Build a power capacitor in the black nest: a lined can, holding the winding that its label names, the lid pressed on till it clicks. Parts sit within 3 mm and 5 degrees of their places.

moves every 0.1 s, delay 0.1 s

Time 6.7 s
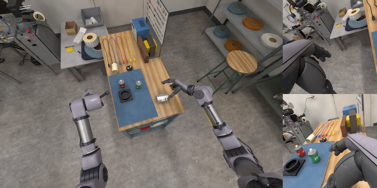C565 R541672335423561483479499598096t515488623i526606624m505606625r489540566l473538560e604643239 L427677321500600509575506434096t515512623i526395624m505394625r484394622l460398603e452649220

hold
hold
hold
R500509499t500503501i500497501m500496500
R500518499t500507501i499493501m500493500
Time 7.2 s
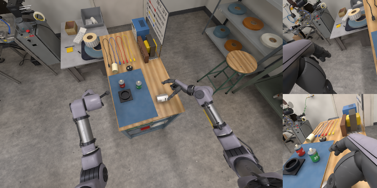C565 R541672335423561483479500598096t515488623i526606624m505606625r489540566l473538560e604643239 L427677321500600509575506434096t515512623i526395624m505394625r484394622l460398603e452649220

R499525499t500509501i499491501m500490500
R499529500t500510500i499490500m500490500
R500524500500500499500t500510500i499491500m500490500
R500516500t500504501i500499500m500498500
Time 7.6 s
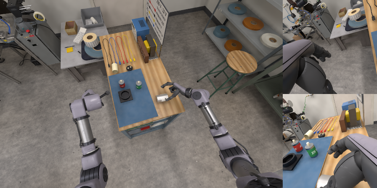C565 R541682334423561483478500598082t515498624i525595626m505596625r489540566l473538560e600645239 L427677321500600509575506434096t515512623i526395624m505394625r484394622l460398603e452649220

R500508500t500517500i499493500m500491499r500501498l500500498
R500503500t500503500i500498500m500497500r500501500l500500499
Ri500497499
Rr500500501l500500501
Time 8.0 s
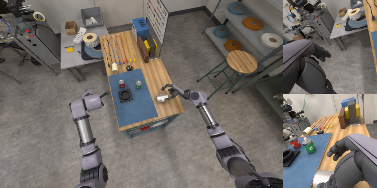C565 R541687334423562483478500598061t515511625i524588626m505587625r489540565l473538559e598646239 L427677321500600509575506434096t515512623i526395624m505394625r484394622l460398603e452649220

R500501500
R500510500
R500518500
R500522499
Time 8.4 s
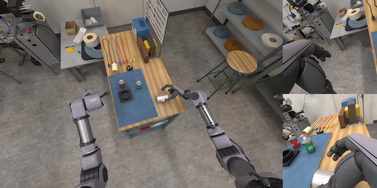C565 R541689334423562483478500598067t515506625i524588625m505588625r489540566l473538559e597646239 L427677321500600509575506434096t515512623i526395624m505394625r484394622l460398603e452649220

R500523499499500500500
R500521500
R500516501t500501500i500497501m500498500
R500510500t500504500i499493501m500495500
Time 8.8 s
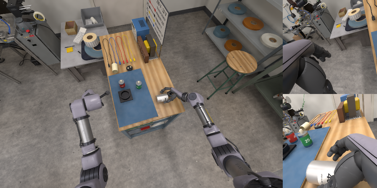C565 R541698334423561482478501598067t515506625i524588625m505588625r489540566l473538559e593647241 L427677321500600509575506434096t515512623i526395624m505394625r484394622l460398603e452649220

Rt500508500i499491500m500492500
Rt500510500i500496500
Rt500504500i500496500m500495500
Rt500498500i500499500m500498500
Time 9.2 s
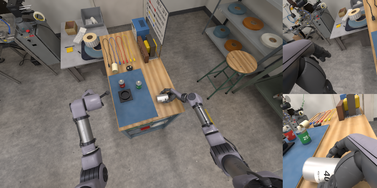C565 R541700334423562483478501598052t515513625i523580625m505581625r489540566l473538559e592648241 L427677321500600509575506434096t515512623i526395624m505394625r484394622l460398603e452649220

Rt500502500i500496500r500500499l500500499
Rt500508499i500496499m500497499r500500497l500500497
R500499500501500500500
R500491500502499500500t501509499i500494499m500496499r500500497l500500498
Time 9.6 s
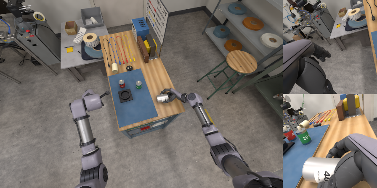C565 R541700334423562483478501598050t515513625i523579625m505579625r489541565l473538558e592648241 L427677321500600509575506434096t515512623i526395624m505394625r484394622l460398603e452649220

R500482499506497500500m500495499r500500497l500500498
R498481495516492499500l500500498
R496485490525487498500m500496500r500500497l500500498
R494487488529484498500
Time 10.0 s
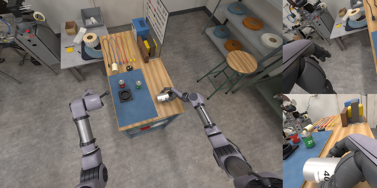C565 R540695333425564486473489596049t515514624i523578625m505578625r489541561l473538555e596647239 L427677322500600509575506434096t515512623i526395624m505394625r484394622l460398603e452649220

R494487488530483497500r500501497l500501498
R494487487530482496500
R494488486529482495500
R493488486528481494500t501509499r500501498l500501498
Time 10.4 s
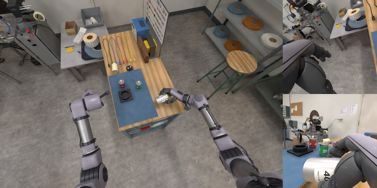C565 R538689328430572499449452572049t515513624i523578625m505578625r488541558l473539553e601645237 L427677322500600509575506434096t515512623i526395624m505394625r484394622l460398603e452649220

R493488486528480493500
R493488486528480492500
R493489486527480491500
R493489486526480491500
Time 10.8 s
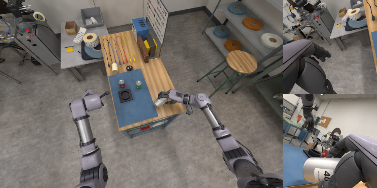C565 R535684322437577512428437529049t515513624i523578625m505578625r488542556l472540551e603644237 L427677322500600509575506434096t515512623i526395624m505394625r484394622l460398603e452649220

R493489486526480490500
R493490486525480488500
R493490485525479487500
R493490486524479486500
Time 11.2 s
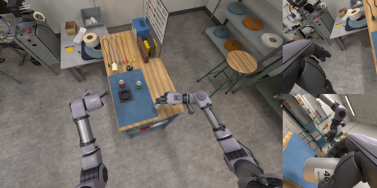C565 R532680317444579525417447481049t515513624i523578625m505578625r488542556l472540551e604644236 L427677321500600509575506434096t515512623i526395624m505394625r484394622l460398603e452649220

R493491486523480485500
R493493488521482485500
R494495489519483486500
R496498492514487489500
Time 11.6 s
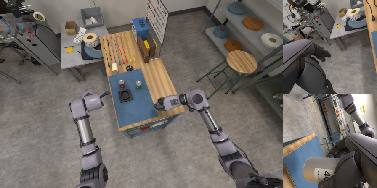C565 R530676311452579538421480442049t515513624i523578625m505578625r488542556l472540551e598647234 L427677321500600509575506434096t515512623i526395624m505394625r484394622l460398603e452649220

R497500495510491492500
R498500498505495496500
hold
hold
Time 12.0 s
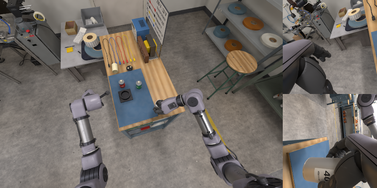C565 R529676309455578544429499429049t515513624i523578625m505578625r488542556l472540551e591650232 L427677321500600509575506434096t515512623i526395624m505394625r484394622l460398603e452649220

hold
hold
B500497504
B500493511
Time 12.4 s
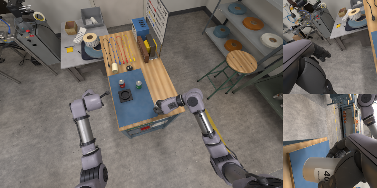C565 R529676309455578544429499429049t515513624i523578625m505578625r488542556l472540551e591650233 L427677321500600509575506434096t515512623i526395624m505394625r484394622l460398603e452649220

B501488518
B501483526
B501478533
R501500500 B502473541
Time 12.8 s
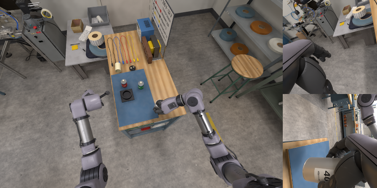C565 R528676310455578543430499428049t515513624i523578625m505578625r488542556l472540551e591650233 L426677321500600509576506435096t515512623i526395624m505394625r484394622l460398603e452649220

B502469546
B503465553
B503460559
B504457564
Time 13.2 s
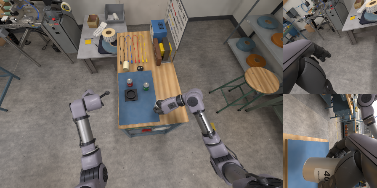C565 R526675310455578544430499429049t515513624i523578625m505578625r488542556l472540551e588649232 L424676322500600509575506434096t515512623i526395624m505394625r484394622l460398603e448648222

B505454569
B505452572
B505449577
B505448578
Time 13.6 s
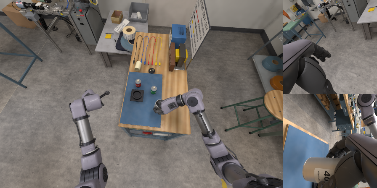C565 R526675310454578543431499428049t515513624i523578625m505578625r488542556l472540551e589649232 L424677321500600509576506435096t515512623i526395624m505394625r484394622l460398603e449648221

B506448579
B506447581
B506445584
B506445583
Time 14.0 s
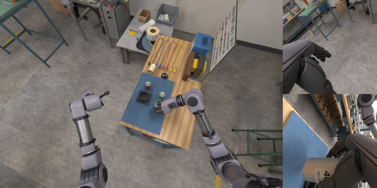C564 R527674313454578543431499427049t515513624i523578625m505578625r488542556l472540551e590648235 L425676322500600509577506436096t515512623i526395624m505394625r484394622l460398603e450648222

B506445582
B506446581
B505448578
B505451575
